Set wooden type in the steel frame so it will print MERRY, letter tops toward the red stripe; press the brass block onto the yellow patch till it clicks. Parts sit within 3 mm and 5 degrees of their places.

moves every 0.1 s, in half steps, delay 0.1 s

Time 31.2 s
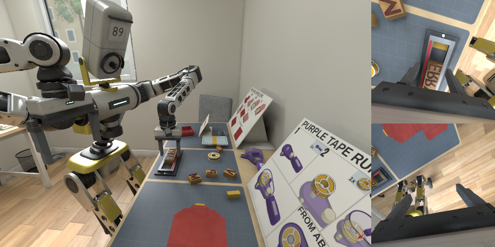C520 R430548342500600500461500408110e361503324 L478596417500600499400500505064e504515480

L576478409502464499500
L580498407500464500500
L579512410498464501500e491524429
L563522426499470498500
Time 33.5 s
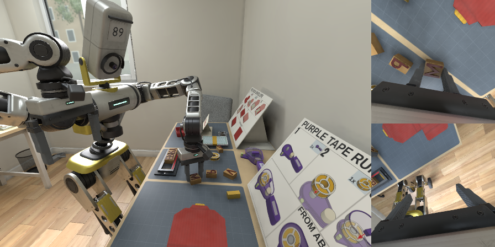C520 R430549342500600500461500408110e361504324 L501607391500600500406500467041e502527459

L469430525500514500500
L439438550500528500500
L416460570500540500500
L405486579501546502500e503470549
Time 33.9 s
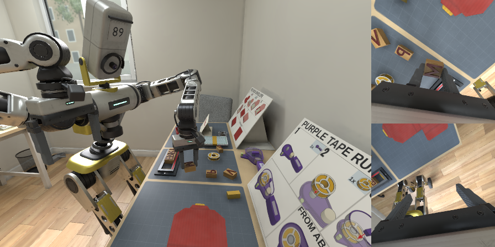C520 R430549342500600500461500408110e361504324 L492594398501600499402501481041e503517468

L408512577501544502500e502484536
L420528565501536502500
L448536542501522502500
L477536520501510502500
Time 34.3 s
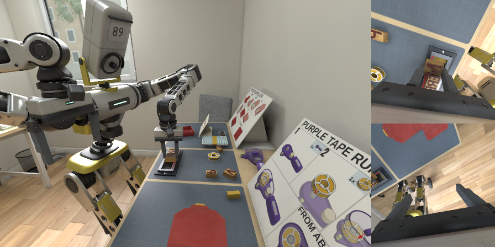C520 R430549342500600500461500408110e361503324 L474597413500600499401500510041e503516473

L494528506
L498518501
hold
hold
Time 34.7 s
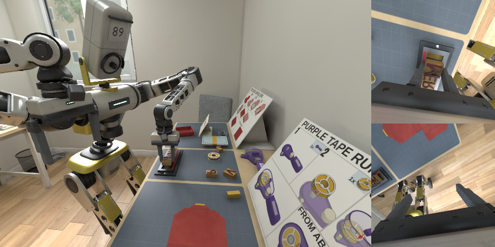C520 R430549342500600500461500408110e361503324 L472602414500600500401500512041e504518472

hold
L503504501
L502508503
L502510503
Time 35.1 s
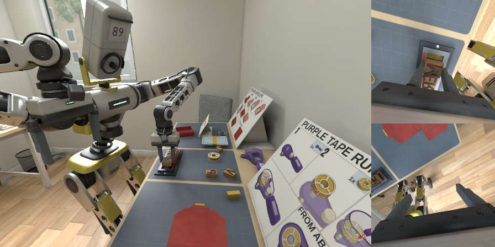C520 R430549342500600500461500408110e361503324 L473603414500600500401500512041e504519473

L499510503
L499510503
L499510503
L501508502
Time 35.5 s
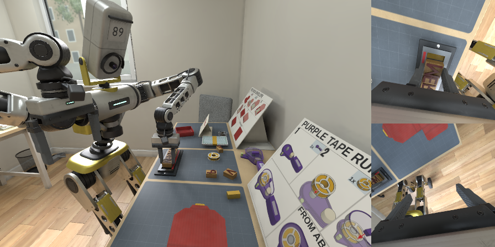C520 R430549342500600500461500408110e361503324 L473605415500600500401500512041e504520473

L501508502
hold
hold
L500500500500502500517
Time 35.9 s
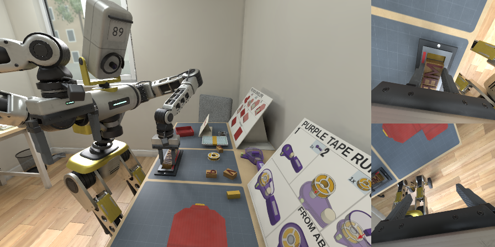C520 R430549342500600500461500408110e361503324 L473606415500600500401500512041e504520473

hold
hold
hold
L500496500500500500506
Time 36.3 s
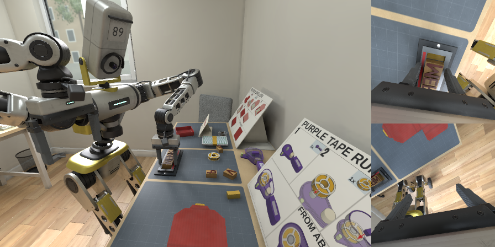C520 R430549342500600500461500408110e361503324 L473606415500600500401500513058e504520473

L503472498
L513446490499498498500
L542440464496496500500
L576450437491492501500
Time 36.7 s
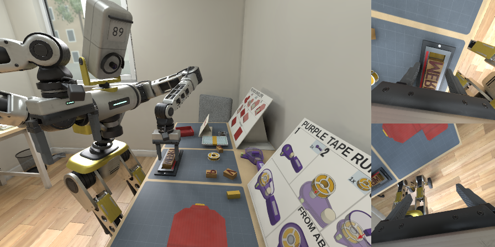C520 R430549342500600500461500408110e361503324 L477597412500600498401500512064e504517475

L596470423488492503500e500508488
L602488417487492501500e501518478
L606496415487490501500e500528465
L607500414486490499500e499534454
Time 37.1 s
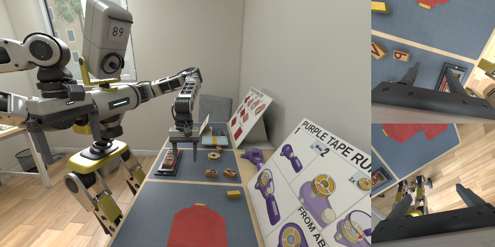C520 R430549342500600500461500408110e361504324 L498592394499599489400499505064e504520470

L606500412486492499500e494536446
L604502416486492499500
L593506425487492498500
L581510432489492497500e476550431
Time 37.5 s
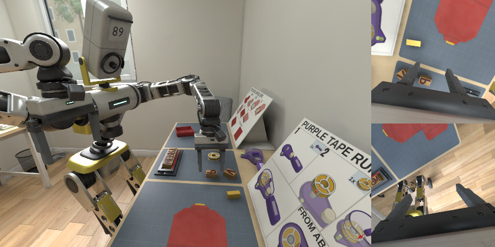C520 R430549342500600500461500408110e361503324 L520593377499598480400499499064e501529457

L570516441489494497500e470550429
Re500500500 L554526457492496498500e466546434
L536526470495496499500
L517522485
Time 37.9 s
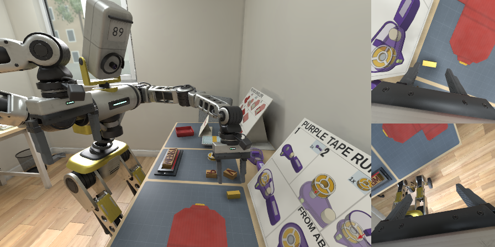C520 R430549342500600500461500408110e361503324 L532597367500597475400499495064e494538443

L506514494
hold
L501502497
hold
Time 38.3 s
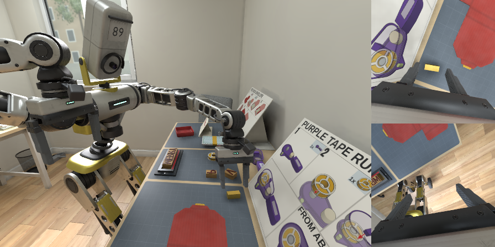C520 R430549342500600500461500408110e361503324 L533599367501597474400499495064e493540441

hold
L500524500499496498500
L500546500499494498500
L500544500500496500500
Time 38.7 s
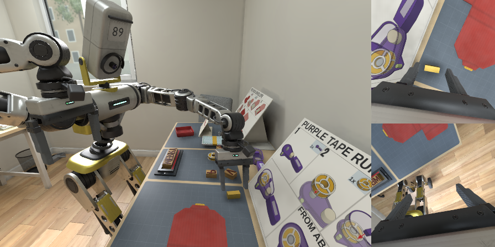C520 R430549342500600500461500408110e361503324 L533604367502596474400500492064e493542442

L499526498500498500466
hold
hold
L501502502
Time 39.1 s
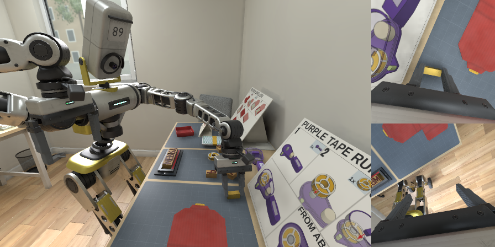C520 R430549342500600500461500408110e361503324 L533607366502596474400500492041e493544441

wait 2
L500476500
L498452501
L481444511500502500500
L463452524500504500500
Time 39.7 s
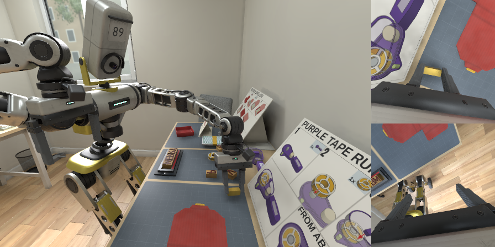C520 R430549342500600500461500408110e361503324 L532600367503596474400500492041e496539445

L454460532500504500500
L437472539501506502500
R500500500 L420484549501508502500
L407492559501510502500
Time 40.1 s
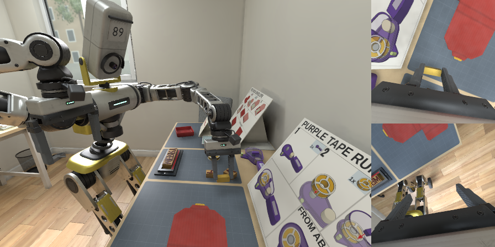C520 R430549342500600500461500408110e361503324 L520593374502597474400501495041e503531460

L399496566501510502500
L396498568501510502500
L393500567501512502500e506474554
L393502567501512502500e502476543
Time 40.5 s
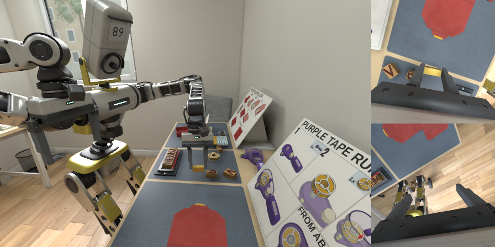C520 R430549342500600500461500408110e361503324 L499592388500597474400501503041e506525475

L393506567501510502500e501480537
L402514562501510502500
L413524553501510502500
L441530537
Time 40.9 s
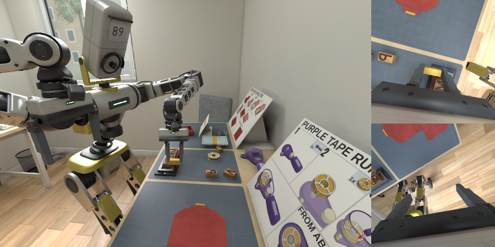C520 R430549342500600500461500408110e361503324 L477594402498597474401500511041e506523480

L472532519500502500500
L490526506
L497518502
L500508500
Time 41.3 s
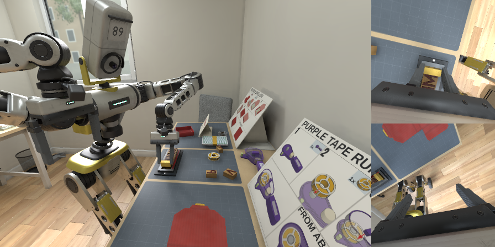C520 R430549342500600500461500408110e361503324 L471600406497597474401500512041e506525480

hold
hold
L499502503498500501500
L500504504494502501500
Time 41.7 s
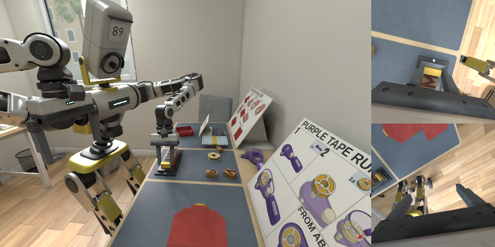C520 R430549342500600500461500408110e361503324 L471601406497596474401500512041e507526480

L500504504
L502504503
L501508502
L500510500
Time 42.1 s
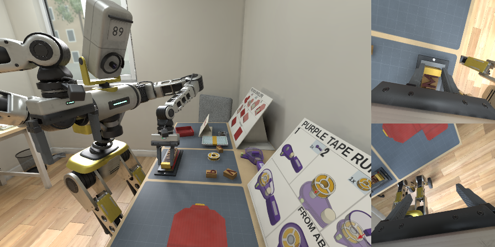C520 R430549342500600500461500408110e361503324 L471602407496596472401500513041e507527482

L500512500
L500512500
L500512500
L500510500
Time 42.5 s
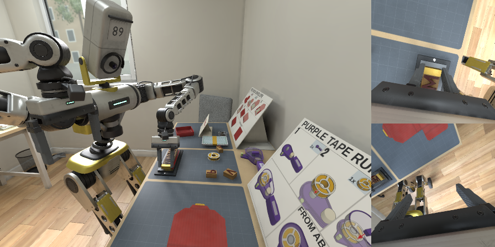C520 R430549342500600500461500408110e361503324 L472605407496596472401500513041e507529482

L500510500
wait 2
L500504500
L500498500
L500496500
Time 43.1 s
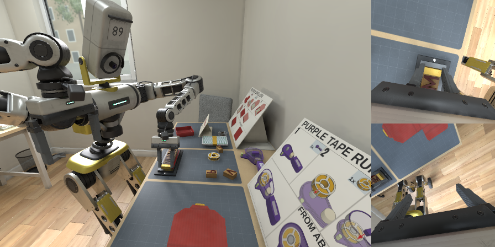C520 R430549342500600500461500408110e361503324 L471605406496596472401500513041e507529482

hold
hold
L500496500500500500517
hold
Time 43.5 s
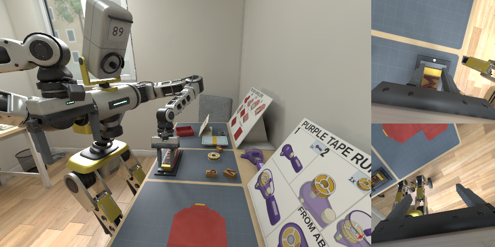C520 R430548342500600500461500408110e361503324 L472604406496596472401500513058e507529481

hold
hold
L499498503
L499478503e497482502
L499454503e494466510
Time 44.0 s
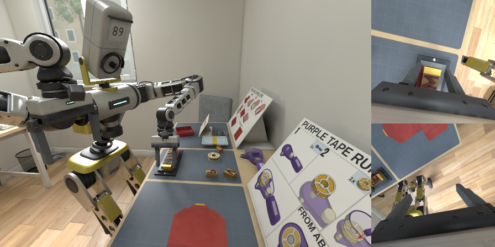C520 R430549342500600500461500408110e361503324 L471602407496596472401500513058e507527482

L498426508504500500500e489448513
L493406520513500499500
L489400537521500497500
L484406549528500497500
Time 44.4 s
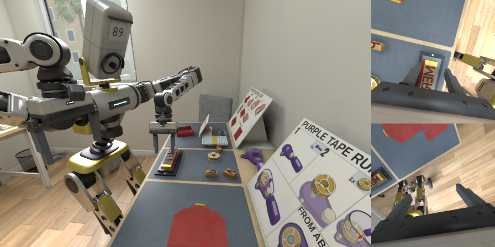C520 R430549342500600500461500408110e361503324 L470584411498598480401500513058e504514485

L484422551530500496500
L484442544526500496500
L489464529518500499500
L496482516512500500500
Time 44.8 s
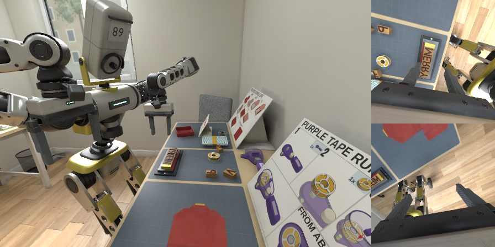C520 R430549342500600500461500408110e361503324 L467570420500600497401500513058e500505485

L500494507
hold
L500500500
hold
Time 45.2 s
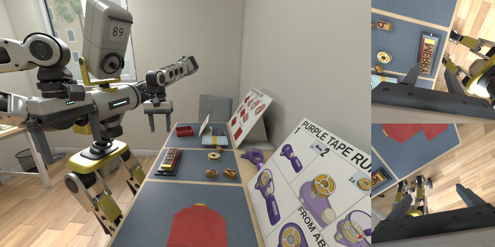C520 R430549342500600500461500408110e361503324 L467570421500600500401500513058e500505485

hold
hold
hold
hold
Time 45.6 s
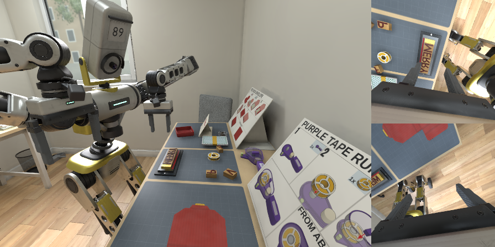C520 R430549342500600500461500408110e361503324 L467570421500600500401500513058e500505485

hold
hold
hold
hold
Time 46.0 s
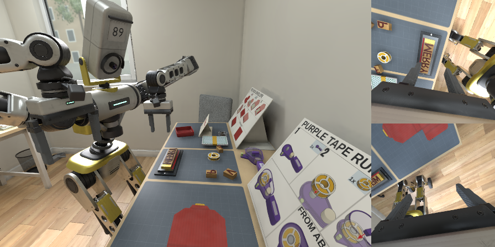C520 R430549342500600500461500408110e361503324 L467570421500600500401500513058e500505485

done
